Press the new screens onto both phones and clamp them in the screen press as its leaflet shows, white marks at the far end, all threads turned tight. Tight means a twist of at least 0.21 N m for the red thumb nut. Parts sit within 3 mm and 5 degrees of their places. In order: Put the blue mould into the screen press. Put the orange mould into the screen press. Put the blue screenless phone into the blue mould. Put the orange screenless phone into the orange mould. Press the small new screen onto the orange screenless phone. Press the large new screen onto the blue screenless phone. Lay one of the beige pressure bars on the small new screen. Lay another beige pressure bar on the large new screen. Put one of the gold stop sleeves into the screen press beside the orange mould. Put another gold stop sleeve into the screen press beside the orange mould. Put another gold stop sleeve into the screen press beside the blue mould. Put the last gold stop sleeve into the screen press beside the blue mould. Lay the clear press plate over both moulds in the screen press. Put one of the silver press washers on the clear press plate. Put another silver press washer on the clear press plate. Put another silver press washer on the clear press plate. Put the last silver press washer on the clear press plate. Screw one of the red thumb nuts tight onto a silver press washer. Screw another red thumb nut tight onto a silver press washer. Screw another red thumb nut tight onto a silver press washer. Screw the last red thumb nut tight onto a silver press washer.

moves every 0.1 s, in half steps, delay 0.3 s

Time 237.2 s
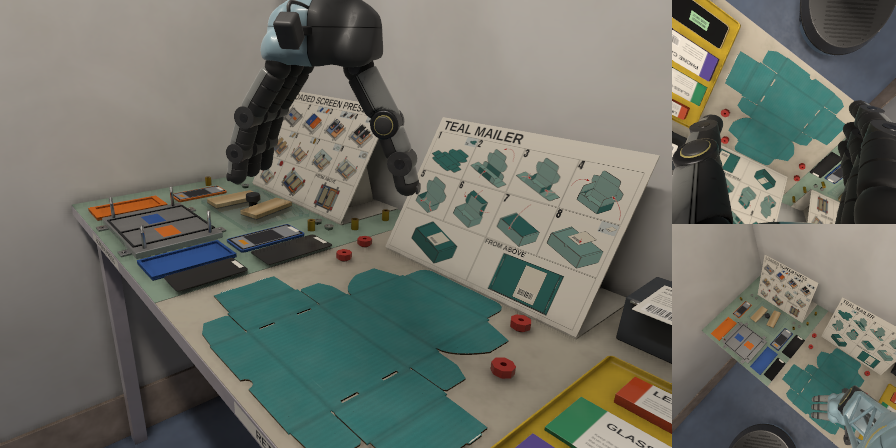C521 R498534381500600500406500534152t500408676i530590678m500590678r470590678e462357357

hold
B502500503
B507500512
B515500524
R499500506 B522501537
B529501548
R497500505 B535502558
B540502565
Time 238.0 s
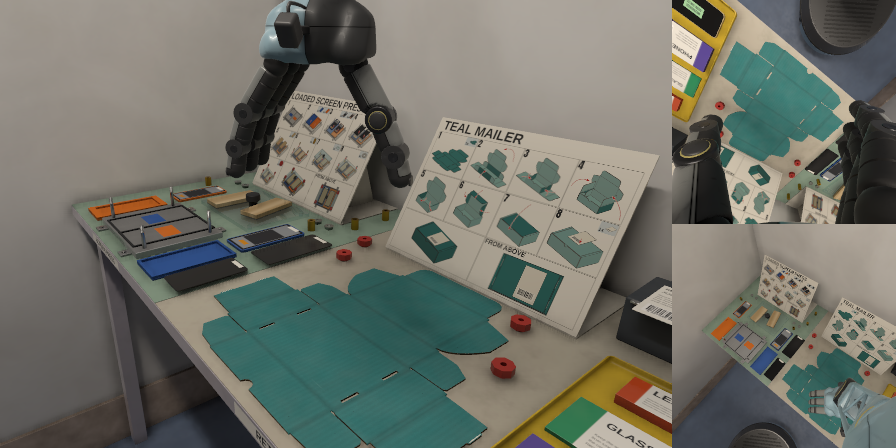C521 R495534393500600500404500529152t500408676i530590678m500590678r470590678e461357367

B543503572
R498500502 B546503575
B547503578
B547503577
B546503576
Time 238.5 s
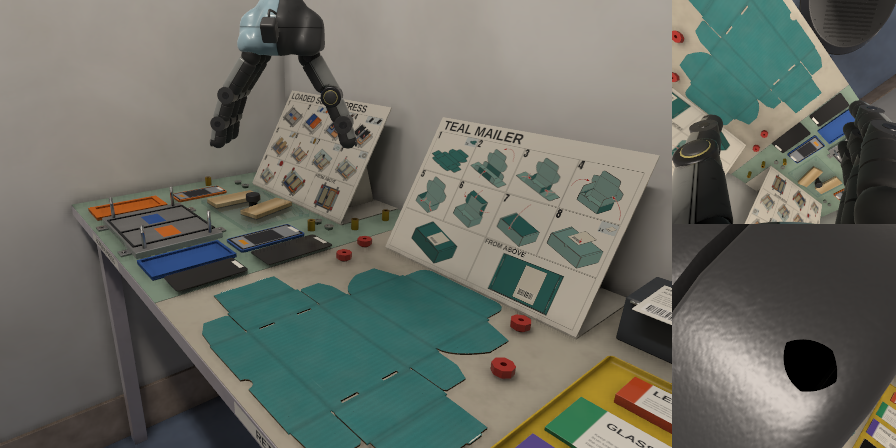C521 R477534441500600500400500506152t500408676i530590678m500590678r470590678e449357407

B543503571
B539503564
B534502555
B528502544
R504500497 B521501534
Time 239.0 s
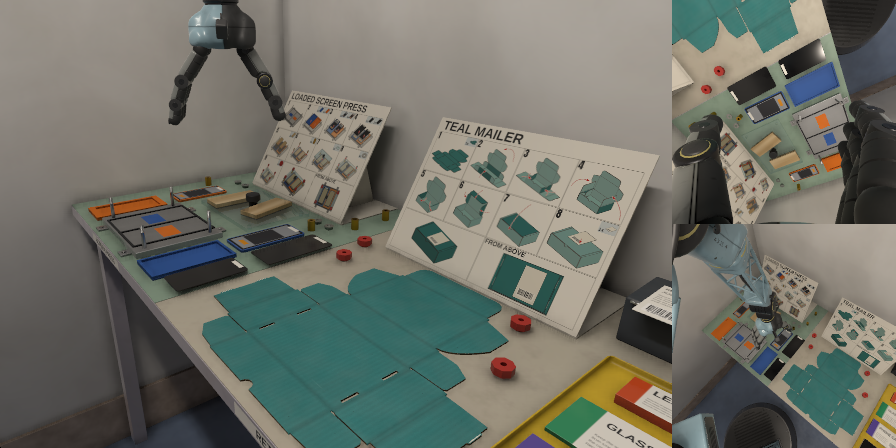C521 R442534490500600499402500478152t500408676i530590678m500590678r470590678e427357447

B513501522
B506501509
R503498495
hold
hold
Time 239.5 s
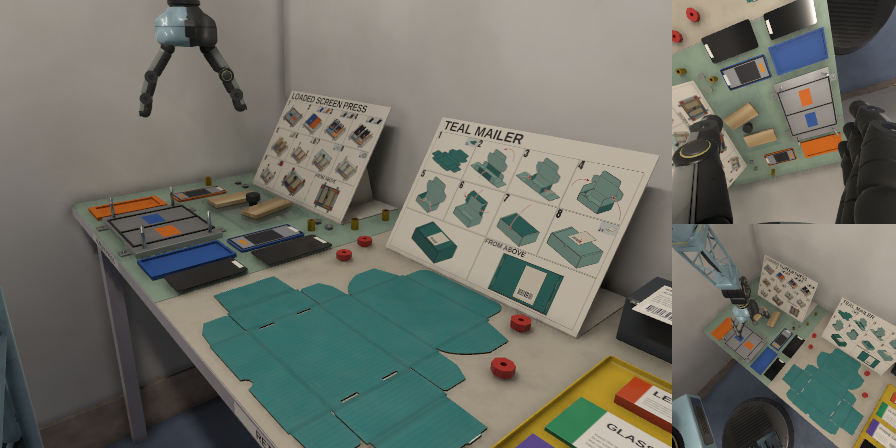C521 R429534503500600499405500470152t500408676i530590678m500590678r470590678e415357462

R498500502
hold
hold
hold
R500502500 B500500500
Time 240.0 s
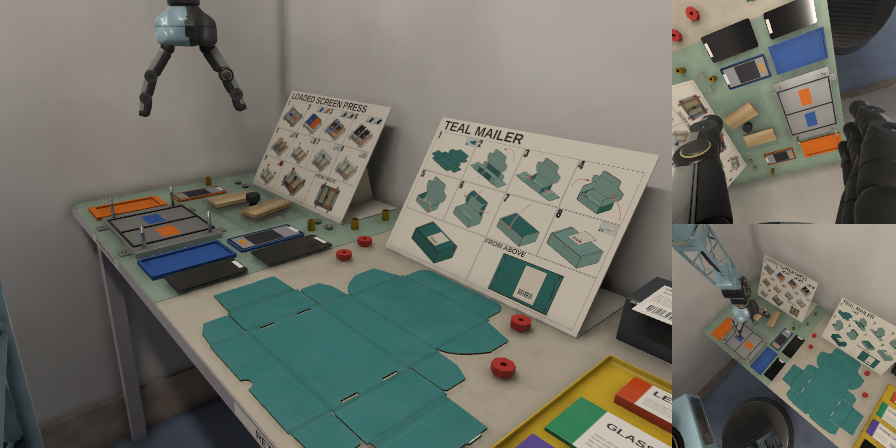C521 R429534502500600500405500470152t500408676i530590678m500590678r470590678e415357462

R500512500e500512500
R500526500e500526500
R500540500e500540500
R500548500e501548504
R500554500e501550506
R500548500e501548504
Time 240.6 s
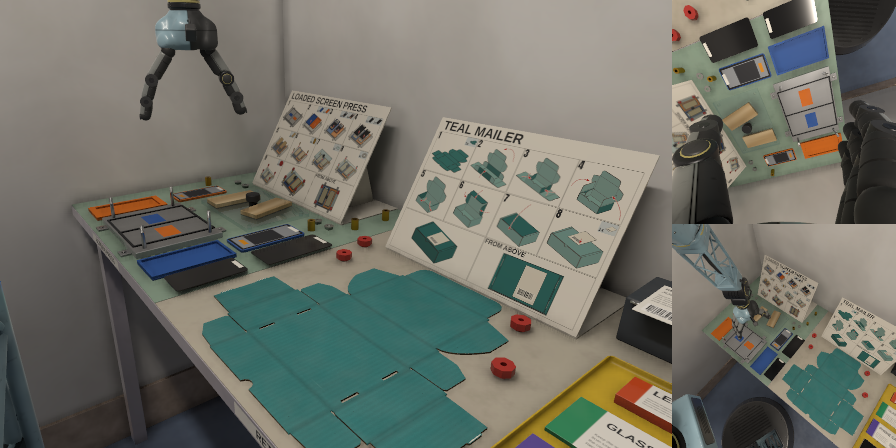C521 R429537502500600500405500470152t500408676i530590678m500590678r470590678e415362462

R500544500e500544500
R500542498e500542498
R500544498e500544500
R500544500e500544500
R500542500e500544500
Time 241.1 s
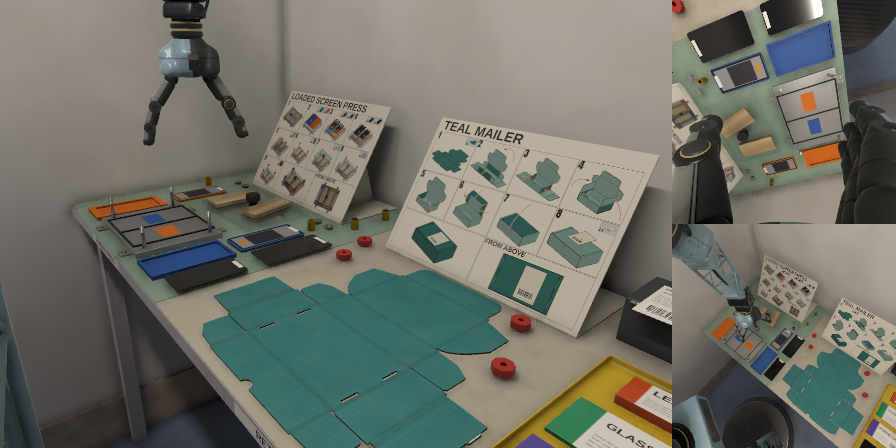C521 R429551502500600500405500470152t500408676i530590678m500590678r470590678e415374463

R500542500e500542498
R500542500e500542498
R498544500e500544500
R498542500e500542500
R500540500e500540498
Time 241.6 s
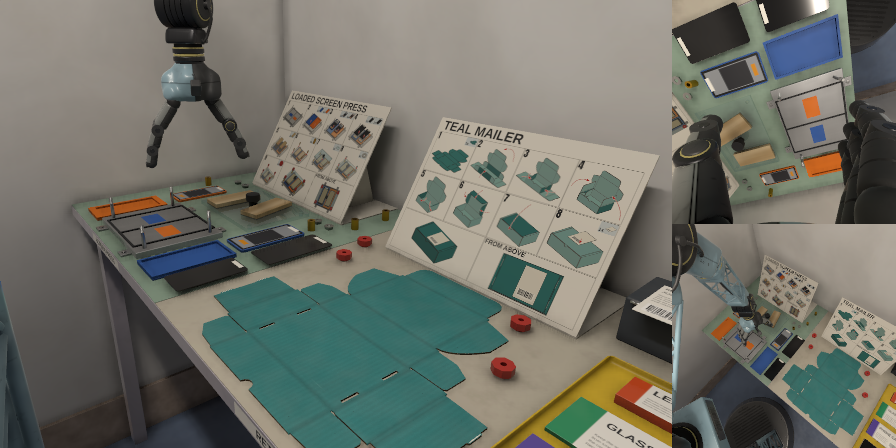C521 R430561502500600500405500470152t500408676i530590678m500590678r470590678e415385463

R500532500e497536494
R500522500e497524492
hold
hold
hold
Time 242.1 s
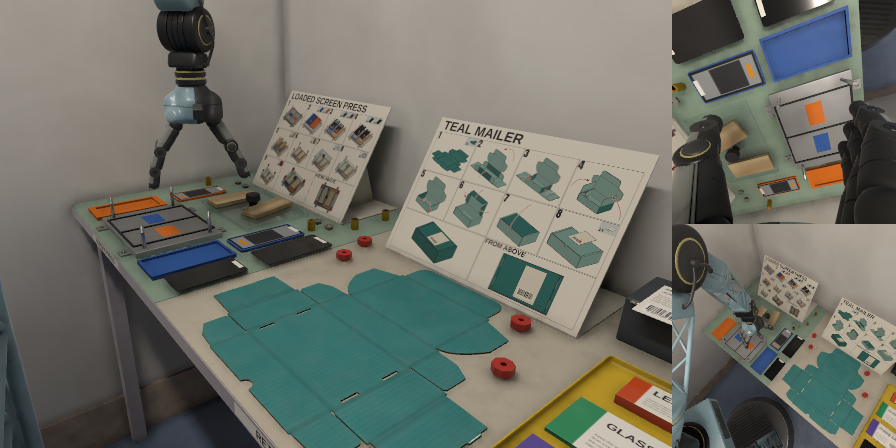C521 R429571502500600500405500470152t500408676i530590678m500590678r470590678e415394462

hold
hold
R500500498500502500500t500501500i500499500m500499500r500499500
R499500496500506500500t500504500i500496500m500496500r500496500
R498500490500514500500t500508500i500492500m500492500r500492500
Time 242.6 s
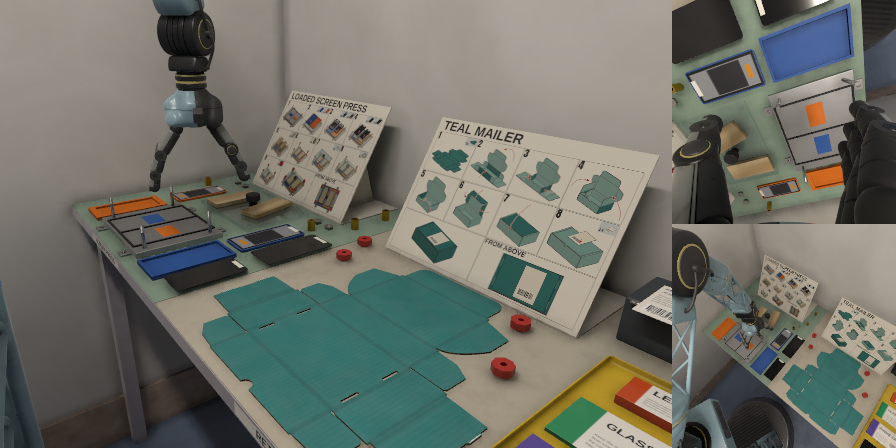C521 R429571502500600500405500470152t500408676i530590678m500590678r470590678e415395462

R499500482500522500500t500510500i500490500m500490500r500490500
R497500472500536500500t500510499i500490499m500490499r500490499
R497500462500550500500t500509499i500490499m500490499r500490499
R494500452500560500500t500507500i500490500m500490500r500490500
R494500444500564500500t500506500i500490500m500490500r500490500
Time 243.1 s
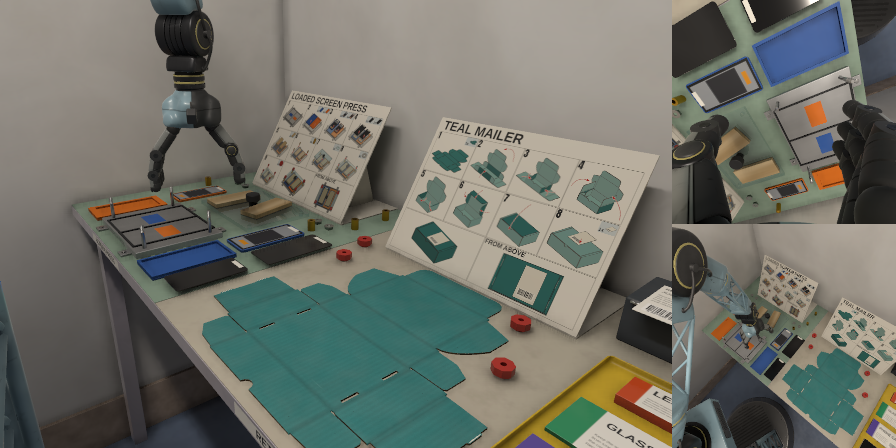C521 R429571499500600500401500485137t500418676i530579678m500579678r470579678e414393461

R493500440500566500500t500506500i500489500m500489500r500489500
R495500440500568500500t500507500i500488500m500488500r500488500
R494502444500566500500t500508499i500488500m500488500r500488500
R495502448500564500500t500509499i500488500m500488500r500488500
R494510456498554500500t500509500i500489500m500489500r500489500
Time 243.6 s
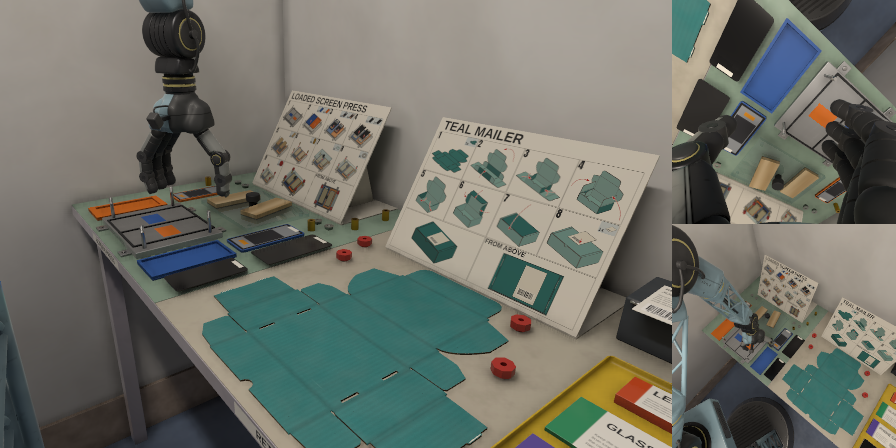C521 R427571484500600500411500546108t500429676i530561678m500561678r470561678e411390460

R496518466498544500500t500509500i500495500m500495500r500495500
R496526478498530500500t500510500i500496500m500496500r500496500
R500528488500518500500t500511500
R499522494500508500500t500499500i500499500m500499500r500499500
R500514498t500507500i500494500m500494500r500494500
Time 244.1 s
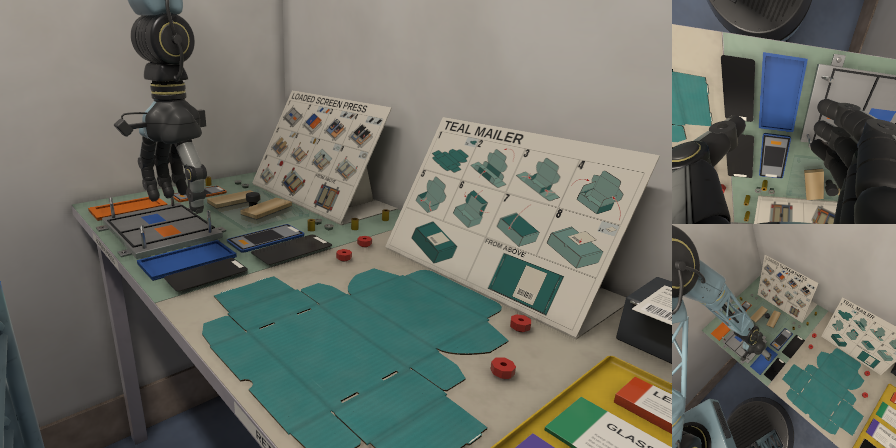C521 R426575475500600500436500577084t500442676i530549678m500549678r470549678e413391460

Rt500501500i500499500m500499500r500499500
Rt500504500
Rt500501500i500501500m500501500r500501500
Rt500510499i500495500m500495500r500496500
Rt500501500i500501500m500501500r500501500
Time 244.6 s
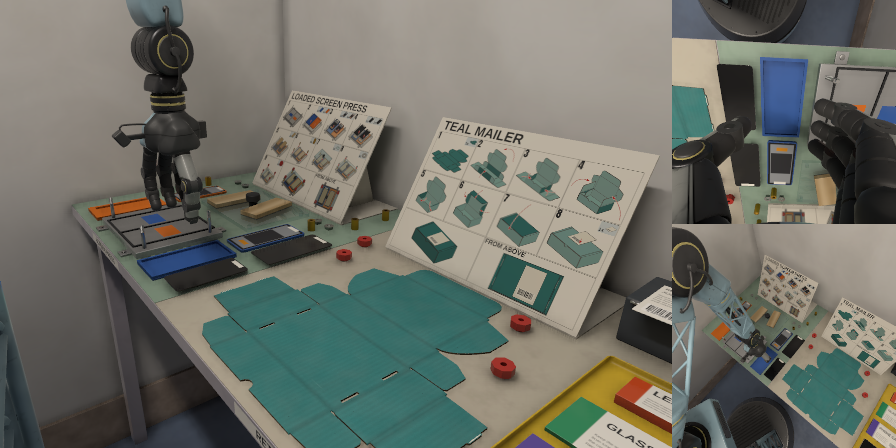C521 R426578475500600500438500578077t500447676i530547678m500547678r470547678e415394461

R500508500t500501500i500501500m500501500r500501500
R500524500t500499500
R502540500
R502546500
R502550500
R500552500
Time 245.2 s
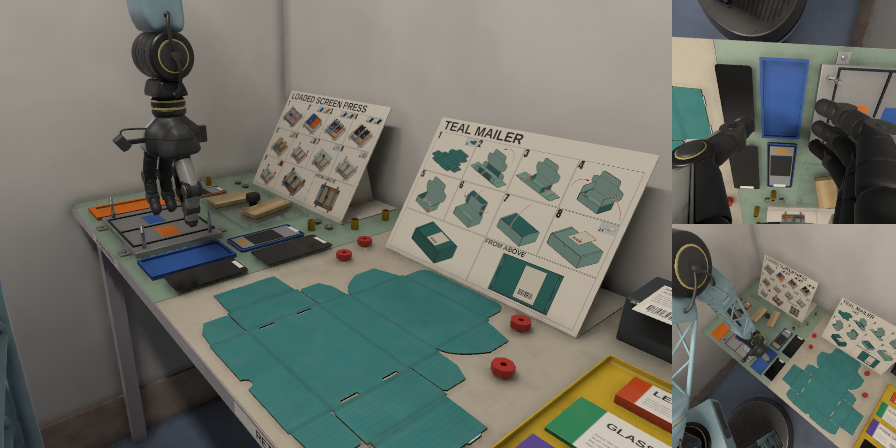C521 R427583475500600499438501578074t500450676i530547678m500547678r470547678e417398464

R502550502
R500546500
R500538500
R500532500502500502500
R500526500
